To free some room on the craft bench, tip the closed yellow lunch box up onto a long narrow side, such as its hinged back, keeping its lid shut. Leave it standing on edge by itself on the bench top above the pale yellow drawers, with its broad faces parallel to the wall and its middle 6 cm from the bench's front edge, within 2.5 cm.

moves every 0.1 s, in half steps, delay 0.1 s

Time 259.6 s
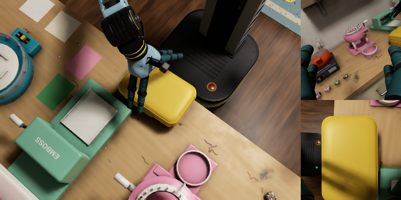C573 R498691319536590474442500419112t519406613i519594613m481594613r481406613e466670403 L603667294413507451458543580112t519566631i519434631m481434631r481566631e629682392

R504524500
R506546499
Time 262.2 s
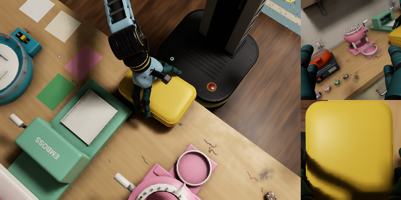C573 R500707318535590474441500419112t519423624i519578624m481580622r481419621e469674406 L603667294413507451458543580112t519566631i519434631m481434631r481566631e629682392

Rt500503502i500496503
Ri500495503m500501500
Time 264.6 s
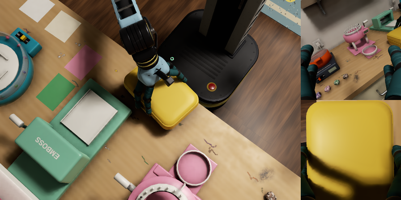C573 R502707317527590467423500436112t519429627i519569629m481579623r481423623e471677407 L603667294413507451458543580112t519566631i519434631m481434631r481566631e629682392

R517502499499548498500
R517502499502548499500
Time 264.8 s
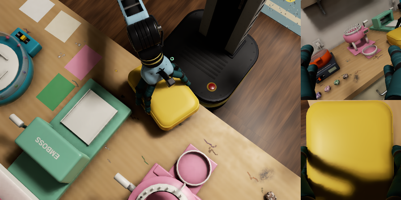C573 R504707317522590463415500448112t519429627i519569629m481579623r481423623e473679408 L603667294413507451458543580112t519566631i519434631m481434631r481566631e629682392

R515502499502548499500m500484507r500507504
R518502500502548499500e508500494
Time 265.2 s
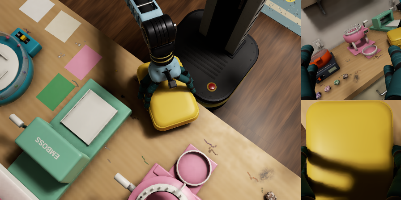C573 R507707316509590458403500477112t519429627i519569629m481578623r481422623e476680407 L603667294413507451458543580112t519566631i519434631m481434631r481566631e629682392

R513502500499546498500e482476480
R513502498499546498500e485474474
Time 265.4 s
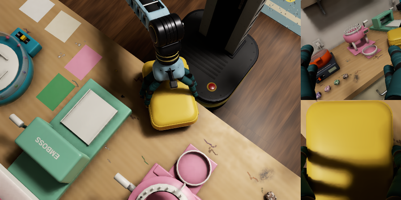C573 R507707316505590457401500488112t519429627i519569629m481578623r481422623e475679407 L603667294413507451458543580112t519566631i519434631m481434631r481566631e629682392

R513502500499548498500e489472472
R512502501500548500500e492470469
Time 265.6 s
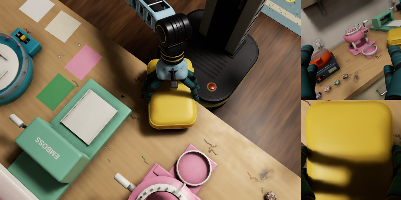C573 R508707316499590457400500501112t519429627i519569629m481578623r481422623e474677404 L603667294413507451458543580112t519566631i519434631m481434631r481566631e629682392

R512502501500548500500e494468465
R509502500499546498500e496466464
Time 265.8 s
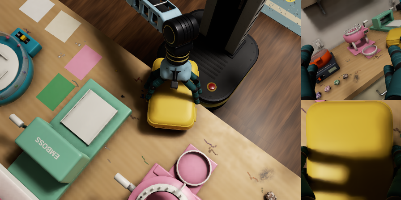C573 R509707316493590457401499515112t519429627i519569629m481578623r481422623e473674402 L603667294413507451458543580112t519566631i519434631m481434631r481566631e629682392

R509502500499544498500e500468467
R504502500499538498500e503472470
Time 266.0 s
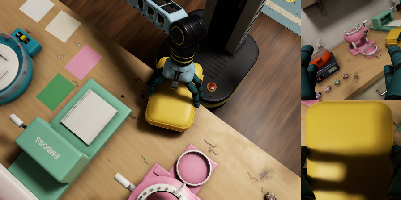C573 R510707316487590458404499529112t519429627i519569629m481578623r481422623e472671399 L603667294413507451458543580112t519566631i519434631m481434631r481566631e629682392

R503502501500530500500r500506504e504478476
R501502502500520500500
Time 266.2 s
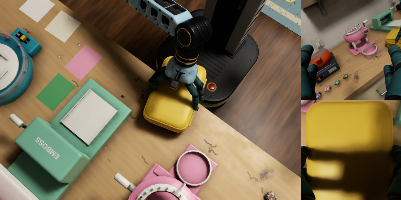C573 R511707315482590460408500540112t519429627i519569629m481578623r481422623e473669396 L603667294413507451458543580112t519566631i519434631m481434631r481566631e629682392

hold
hold
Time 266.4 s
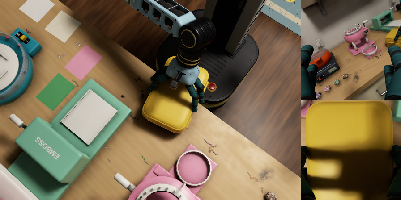C573 R511707315479590462412499547112t519429627i519569629m481578623r481421623e473667394 L603667294413507451458543580112t519566631i519434631m481434631r481566631e629682392

hold
R499500503
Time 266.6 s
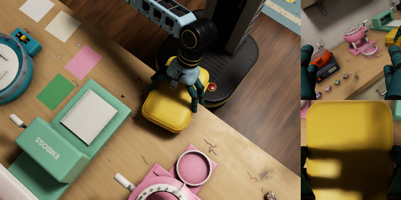C573 R511707315479590462412499548112t519429627i519569629m481578623r481421623e473667394 L603667294413507451458543580112t519566631i519434631m481434631r481566631e629682392

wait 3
R499498503
hold
Rt500512504r500507503
hold
Ri500485505m500486506r500506503
Rt500505502i500493502m500494503r500502501
Rt500499500i500501500m500501500r500499500
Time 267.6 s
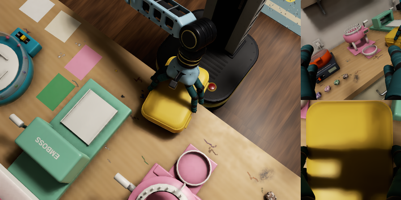C573 R511706315478590462412499548112t519428627i519569629m481578623r481421622e473667394 L603667294413507451458543580112t519566631i519434631m481434631r481566631e629682392

R501500502t500497498i500502498m500503498r500497498
Rt500496497i500504497m500505497r500495497
Rt500492495i500511493m500507496r500493496
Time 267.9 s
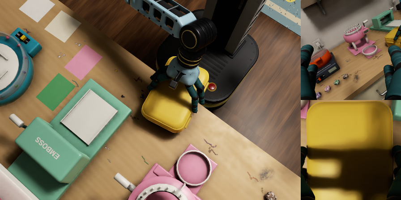C573 R511707315478590462412499548112t519426626i519571628m481580622r481419621e473667394 L603667294413507451458543580112t519566631i519434631m481434631r481566631e629682392

Rt500492495i500512493m500505497r500497498
Rt500494497i500509495m500499500r500501501
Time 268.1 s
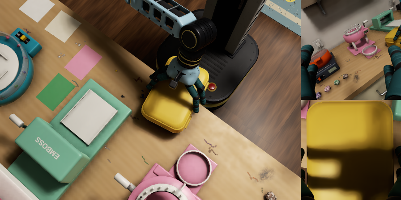C573 R511707315479590462412499548112t519422623i519577624m481584620r481415619e473667394 L603667294413507451458543580112t519566631i519434631m481434631r481566631e629682392

Rt500497498m500499501r500502501
R499494503t500495498i500505497m500502499r500498499
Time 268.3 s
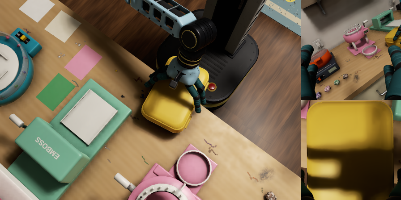C573 R511707315479590462412500548112t519418621i519582621m481583620r481416620e473667394 L603667294413507451458543580112t519566631i519434631m481434631r481566631e629682392

R500488504e493488494
R501474511498498496500t500497498e479480499
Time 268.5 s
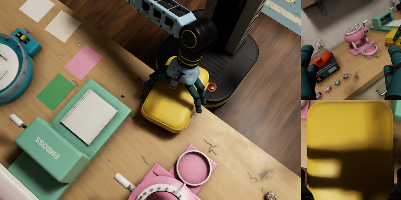C573 R511706315479590462412500548112t519415620i519584620m481585620r481415619e473667394 L603667294413507451458543580112t519566631i519434631m481434631r481566631e629682392

R501464520494494492500e465478510
R499460529488488484500m500501499
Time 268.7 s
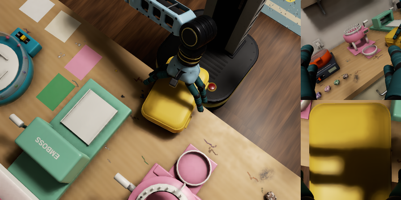C573 R511704316480590461412501548112t519414619i519586619m481586619r481414619e472666394 L603667294413507451458543580112t519566631i519434631m481434631r481566631e629682392

R497466537482484475500
R496474542477482471500
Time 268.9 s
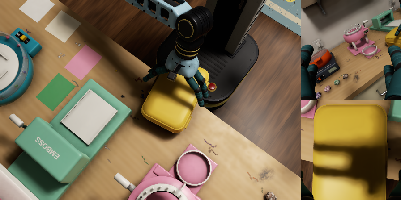C573 R511701318486589457411507544112t519414619i519586619m481586619r481413619e468664395 L603667294413507451458543580112t519566631i519434631m481434631r481566631e629682392

R496482546476484467500
R496488546473490466500
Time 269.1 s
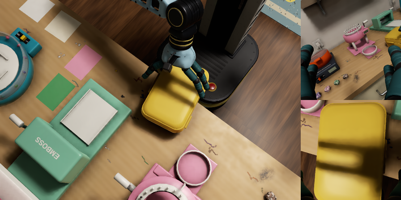C573 R511698323499586449409521537112t519414619i519586619m481586619r481413619e460666406 L603667294413507451458543580112t519566631i519434631m481434631r481566631e629682392

R498494547472494465500t500501501i500499501m500499501r500501501
R498500547472498465500t500502501i500497502m500496502r500503502
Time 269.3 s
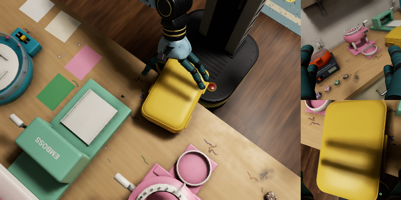C573 R511697325506583444411530534112t519414619i519586619m481586619r481413619e458667410 L603667294413507451458543580112t519566631i519434631m481434631r481566631e629682392

R499502549472502465500t500505503i500492505m500492505r500507505
R499506549472506465500t500505503i500495503m500495503r500504502
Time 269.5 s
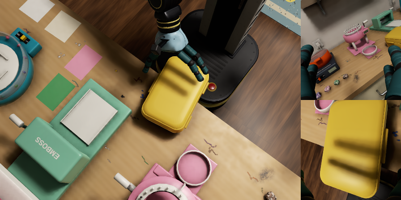C573 R511697329515577437414542530112t519416620i519585620m481583620r481415620e455669419 L603667294413507451458543580112t519566631i519434631m481434631r481566631e629682392

R499508549472508465500t500505503i500496502m500497502r500504502
R499510549474510464500t500504503i500495503m500495503
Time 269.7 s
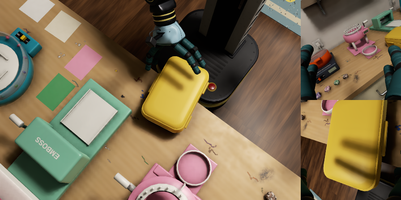C573 R511697333521569431420553528112t519419622i519581622m481580623r481418622e454671429 L603667294413507451458543580112t519566631i519434631m481434631r481566631e629682392

R499512549474512464500t500506504i500494504m500495504r500504503
R500512547476514463500m500495503r500506504e523510609
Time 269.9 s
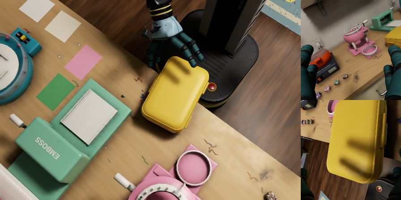C573 R511698337526561425427563526112t519422624i519578624m481578624r481420622e454671439 L603667294413507451458543580112t519566631i519434631m481434631r481566631e629682392

R502512546477516465500t500506504i500494504m500495504r500507505e543520610
R504512547477518465500t500505503i500495503m500494503r500507504e574534613
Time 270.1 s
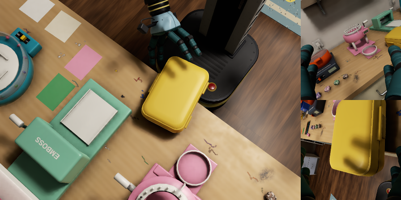C573 R511699341529553420436573524112t519425626i519575626m481575626r481423625e455672448 L603667294413507451458543580112t519566631i519434631m481434631r481566631e629682392

R504514547477520466500t500506504i500494504m500493504r500507504e597536616
R502520546477522466500t500506503i500495503m500494503r500507503e608530610
